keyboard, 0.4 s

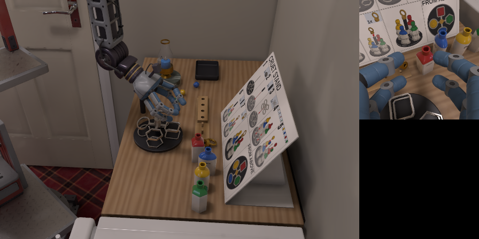R -11 666 881, 75 57 -34, -41 0 -91, 36, tips 18 -26 146, 18 26 147, -18 26 147, -18 -26 147. Base. Camera 827, 0 62 78, 100 0 0

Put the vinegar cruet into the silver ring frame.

> d36 r5 s33 q23
